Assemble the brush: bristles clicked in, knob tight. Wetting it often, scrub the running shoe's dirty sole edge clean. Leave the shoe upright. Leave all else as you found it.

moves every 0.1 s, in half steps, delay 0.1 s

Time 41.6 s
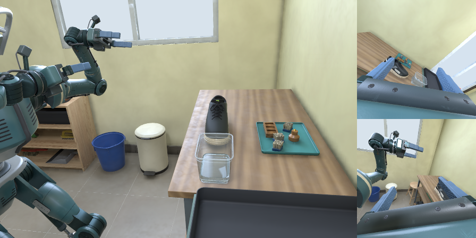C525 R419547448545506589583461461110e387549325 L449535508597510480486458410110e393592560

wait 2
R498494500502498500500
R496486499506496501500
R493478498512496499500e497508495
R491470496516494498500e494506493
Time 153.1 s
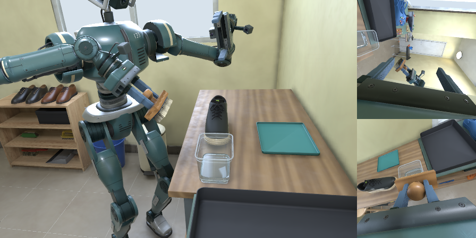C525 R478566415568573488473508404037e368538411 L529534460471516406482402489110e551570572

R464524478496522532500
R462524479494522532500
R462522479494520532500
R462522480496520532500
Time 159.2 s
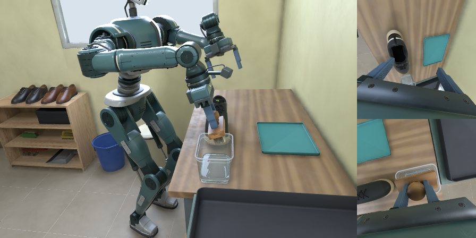C525 R523588423531595493482499402037e434541449 L544577510523593471585466460110e547561591

L478534462518478522500
L478534462520478522500
L480534460519476520500
L480532460517476520500
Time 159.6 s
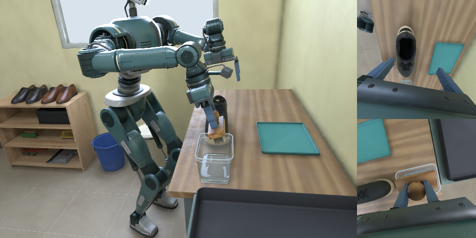C525 R523588423531595493482499402037e434541449 L539584502511599489595486472110e538558578

L481530465515478519500e465474449
L486522475512484516500e472474464
L492512483509490510500e477482475
L496506491e489490488
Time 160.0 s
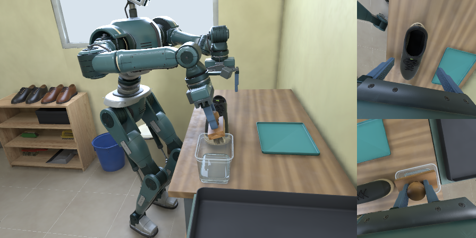C525 R523588423531595493482499402037e434541449 L535589496500600500599500483110e531554569

L500502498500498500500
hold
hold
R498514500502502500500 L497506505500502500500
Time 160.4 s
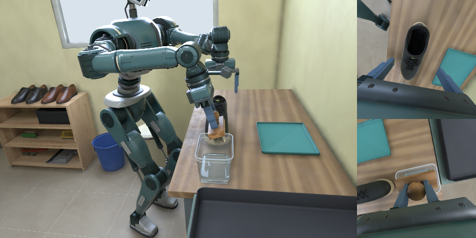C525 R523588423531595493482499402037e434542449 L535590496500600500599500484110e531553569

R497532503502504500500 L495514512500504500500
R495558503502504501500e494514499 L491526521500506500500
R496578501502504501500e498518500 L488536526500506500500
R496592501 L491550521500506500500
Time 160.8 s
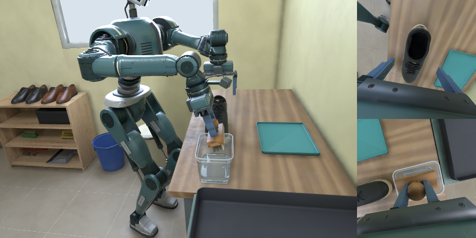C525 R522597424531595494479501402037e433543448 L533594499500600500598500480110e533556571

R498592500 L495560512
R500578500 L498566507
R500560500 L500564502
R500538500 L500556502
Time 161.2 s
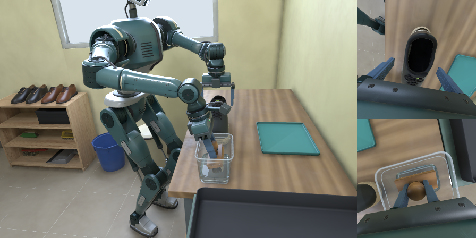C525 R522616424531595494478501402037e435551449 L532608501500600500598500479110e534566576

R500520500 L500542500
L500526500
R498510500 L502514500
R498510500500500502500 L502508500
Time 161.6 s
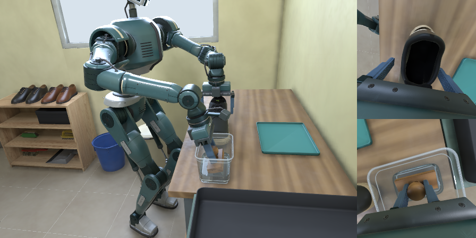C525 R522618424531595494478501402037e435551449 L532614501500600500598500479110e534569576

hold
hold
hold
hold
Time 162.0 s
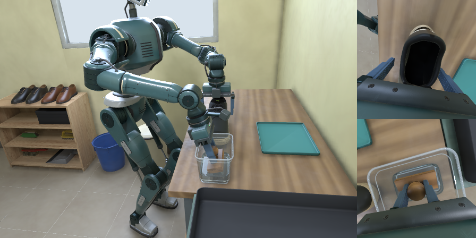C525 R522618424531595494478501402037e435551449 L532615501500600500598500479110e534569576

hold
L501500496
hold
hold
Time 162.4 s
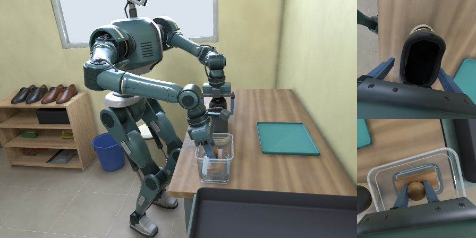C525 R522618424531595494478501402037e435551449 L532615501500600500598500479110e533569576

hold
L500500500500500500460
L500500500500500500460
L502502500500500500460
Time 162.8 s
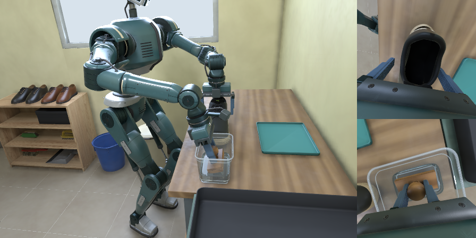C525 R522618424531595494478501402037e435551449 L532615501500600499598499479100e534569576

L502502500502500500460
L500500500502500501460
L500500498500500500460
L500500498498500500490
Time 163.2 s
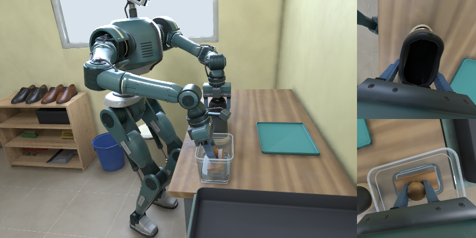C525 R522618424531595494478501402037e435551449 L532615501500600500598500479074e533569576

L500500498500500500490
R498504500 L500500498500500500490
R498496500 L500500500500500500490
R498484500 L502500500500500502490
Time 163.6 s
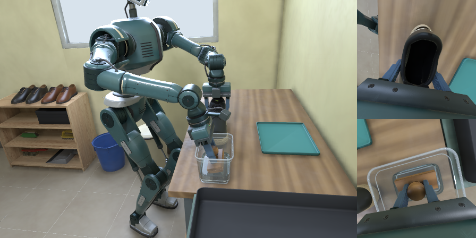C525 R522618424531595494478501402037e435551449 L532615501501600500598499479070e533569576

R500468500
R502460500 L500500500500500500500
R500462500
R500464500 L500498502500504500500
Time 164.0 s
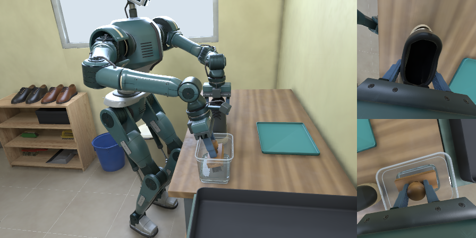C525 R522612424530595494478501402037e434549449 L532615501500600500598500479070e533569576

R500468500 L504494507500508500500
R502468500 L506492517500516500500
R500466502 L511494528500524500500
R499464502500500498500 L515494535500532502500
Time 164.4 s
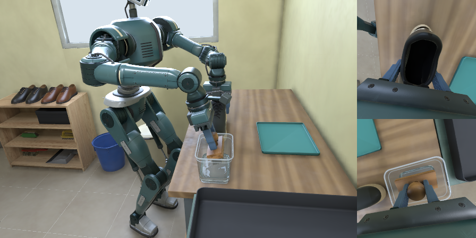C525 R522604424530595494478501402037e434547449 L534614504501600500595500467070e536569579

R498460500 L517496537500536502500
R500456498 L517496537500536500500
R500452500 L517498537500536500500
R501454506500498498500 L517498537500538500500
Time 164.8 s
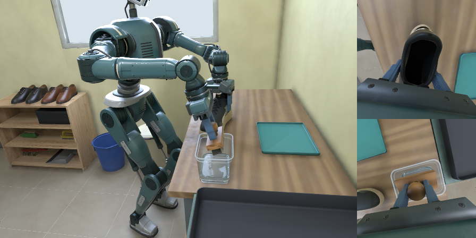C525 R522595424531595494478501402037e433544448 L538614512500600500582500443070e542570587

R501458514501494496500 L517498537498538500500
R502466533503488495500 L517498535498538500500
R505474552506478490500e479492499 L514498534500538502500
R505482569507472488500e473496498 L512498534500538502500
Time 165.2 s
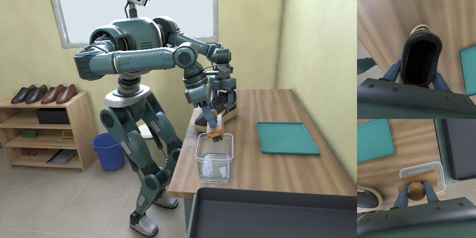C525 R523587431536593499488504401037e430542448 L542614520500600500562500422070e546569595

R504486575509468485500e473504498 L512498534500536500500
R506488581511466485500e479508499 L512498532500536500500
R504488582511466485500e481508498 L512498530500538500500
R504488582509468485500e484504502 L512498530500538502500
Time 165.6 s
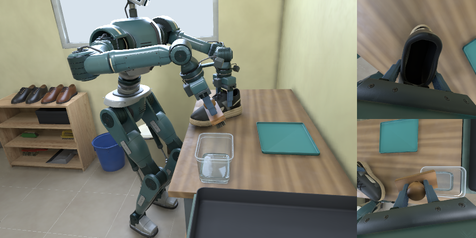C525 R524584447544588515513510401037e425543448 L544614527500600500537500407070e549569602

R504490582509468485500 L510498531500536502500
R504492582511466485500 L508498531500536500500
R504494582511466485500 L508498531500538500500
R504494582511466485500 L507498529500538502500
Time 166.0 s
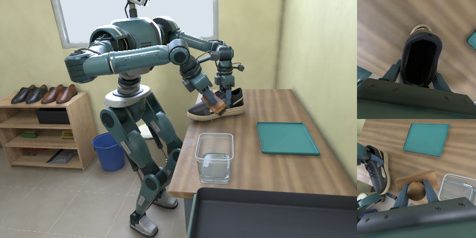C525 R525583465548582532538513408037e424544448 L547614534500600500510500400070e551568609

R502498582509466485500 L505498530500536502500
R502506582509468485500 L503498530500536502500
R502508582510468483500 L503498530500538500500
R501514580510468483500 L501498531500538500500
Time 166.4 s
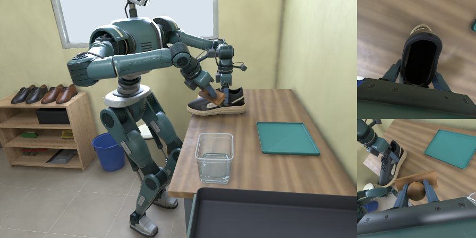C525 R526583483547574549561513422037e425548448 L548614540500600500481500402070e553567615

R499524579509468485500 L501498531500536502500
R498538575509468487500 L500500527500532502500
R499556570509470487500e522532505 L499504521500526502500
R500572566507472488500e527538508 L499506515500516502500
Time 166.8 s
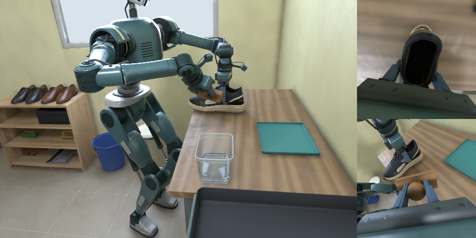C525 R526592499541565564578510439037e430554449 L548614546500600500458500409070e554566621

R499580564507474488500e530544511 L499506506500508500500
R499582562507474488500 L500504502
R498580558507476488500
R498566550506480490500
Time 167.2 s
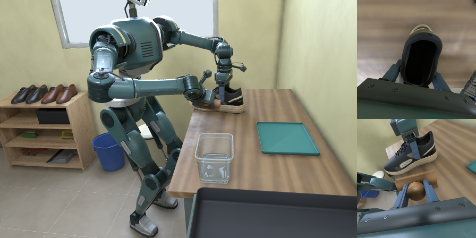C525 R526609512533559574589505456037e437565452 L548615547500600499455500411070e554567622

R498546535504486493500
R498526519501490496500
R500510508
R500502500500500500500
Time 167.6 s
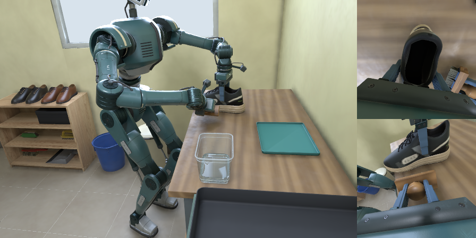C525 R526616518529556577593503463037e440570454 L548615547500600499455500411070e554567622

hold
hold
hold
hold
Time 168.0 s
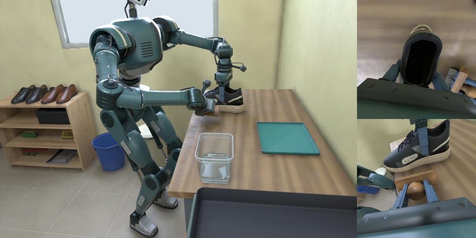C525 R526616518530556577593503462037e439570454 L548615547500600499455500411070e554567622

R501498498
hold
hold
hold
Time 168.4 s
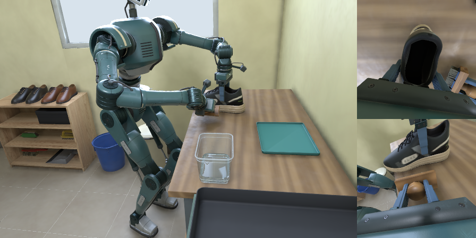C525 R526616517530556577593503462037e439570454 L548615547500600499455500411070e554567622

R492502516494498501500 L502504501500492502500
R484504535484496504500 L503504505500484502500
R475506556477494508500 L508502506502482501500
R473510566474492511500 L508502506504482499500
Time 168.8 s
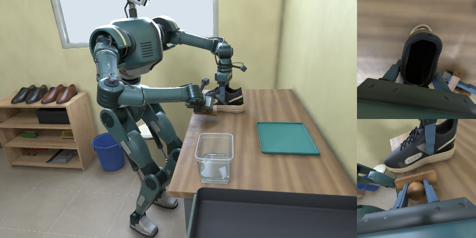C525 R523617524526564572593502465037e442567454 L549615547499600499462499407070e554567623

R483514566481494507500
R500516558490496502500e547494513
R506514540496498501500 L500502500502498500500
R514506521
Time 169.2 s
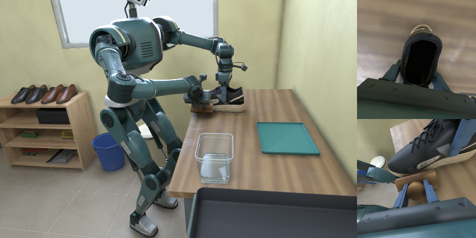C525 R522620536521572566595502468037e451565456 L549615548500600500466500406070e554567623

R546504501
R571504489
R523506501 L497504497499496502500
R448504521
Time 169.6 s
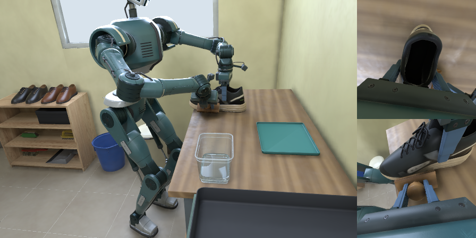C525 R529620535521572566595502468037e456566458 L550615548501600501466501406069e554567623

R403504534 L498504499499494502500
R411506532 L498504499499492502500
R474506513 L498504499499490502500
R535506493 L498504499500490502500
